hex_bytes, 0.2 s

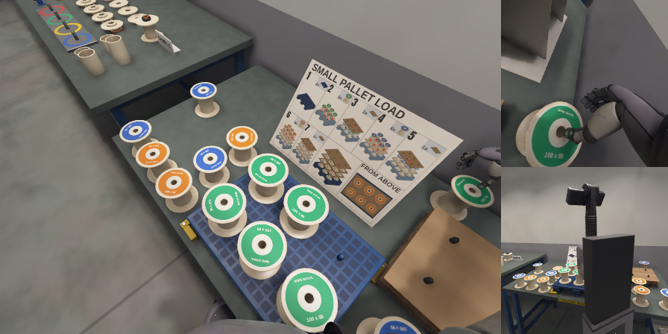R 589 514 330, 4 99 -9, -19 10 98, 52, tips 13 7 104, 17 71 105, 4 71 106, -10 71 102. Base. Camera 635, 0 82 57, 100 0 0

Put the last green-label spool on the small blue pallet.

80A81E8DC80D8037F15C2800800800800800800800800800800800800800800800
